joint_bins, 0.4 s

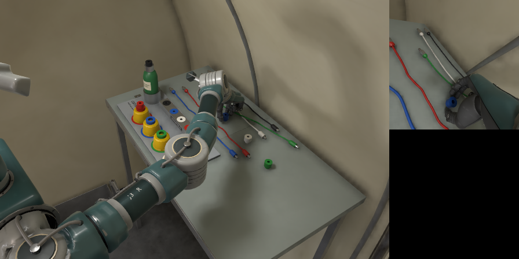R joints 88 -3 -88 36 -112 57 -146, 763 95 26, 0 1 -100, 98 19 0, 32, tips 15 23 124, 24 70 125, 6 70 125, -10 40 66, -22 39 59. Torso joints 625. Base. Camera 75 -530 794, 49 56 -67, 75 -66 0

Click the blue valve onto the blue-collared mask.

128 128 128 128 128 128 128 42 128 133 128 128 122 128 128 123 128 128 128 128 128 128 128 128 128 128 128
